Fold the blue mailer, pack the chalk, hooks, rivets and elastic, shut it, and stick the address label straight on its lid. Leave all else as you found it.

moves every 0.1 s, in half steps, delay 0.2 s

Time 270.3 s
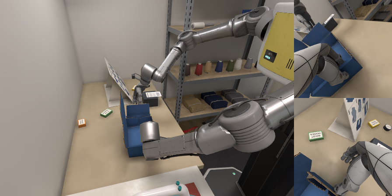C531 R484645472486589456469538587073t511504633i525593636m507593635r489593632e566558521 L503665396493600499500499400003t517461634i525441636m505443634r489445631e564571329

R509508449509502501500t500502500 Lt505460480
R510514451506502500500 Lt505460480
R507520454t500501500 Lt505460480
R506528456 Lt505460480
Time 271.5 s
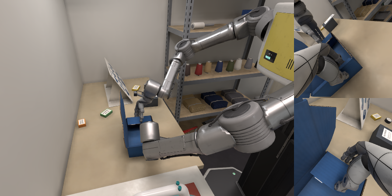C531 R487656447484592463471531590068t512508635i525593636m507593635r489593632e560568502 L503665396493600500500500400003t517461634i525441636m505443634r489445631e563571329

R504504500500498500500t500500499i500497500m500496500r500497500 Lt505460480
R510510498498498501500t500502500i500495500m500495500r500495500 Lt505460480
R511516495503500501500t501505500m500495500 Lt505460480
R507518495507502501500t501505500i500495500m500495500r500495500 Lt505460480
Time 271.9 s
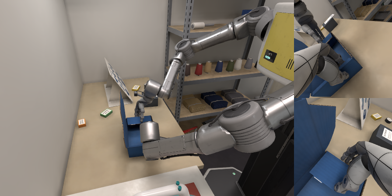C531 R488657447484591462470532590068t511506634i525591636m507590635r489592632e560568502 L503665396493600500500500400003t517461634i525441636m505443634r489445631e563571329

R502518495516502502500t501504500i500499500m500499500r500495500 Lt505460480
R500518494523504504500t501505500i499500500r500495500 Lt505460479
R498516494523506504500t501505500i500501500m500501500r500495500 Lt505460479
R497512499519504503500t501505500r500495500 Lt505460480
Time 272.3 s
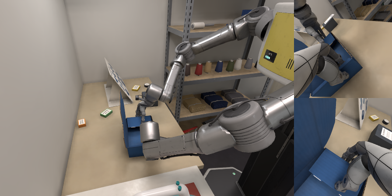C531 R489660447483593468471526592061t512510634i525588636m507587635r489586632e560571499 L503665396493600499500499400003t517461634i525441636m505443634r489445631e563571329

R496510502514504503500t500501500r500499500 Lt505461480
R497510503512504502500t500508500i500496500m500497500 Lt505461480
R498510505510502503500t500508500 Lt505460480
R498508505510502503500t500508500i500496500r500499499 Lt505460480
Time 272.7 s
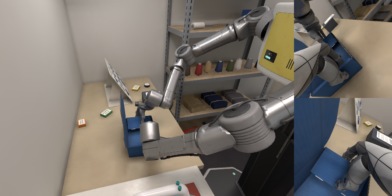C531 R488663447480597483474511596059t512513634i525589636m507587635r489582632e559573491 L503665396493600500500500400003t517461634i525441636m505443634r489445631e563571329

R498508505507502501500t500508499i500496499m500497499 Lt505461480
R498506505507502501500t501508499m500497499r500499500 Lt505461480
Rt500508499i500497500m500497500 Lt505461480
Rt500507499i500498500m500498500 L504512500t505461480
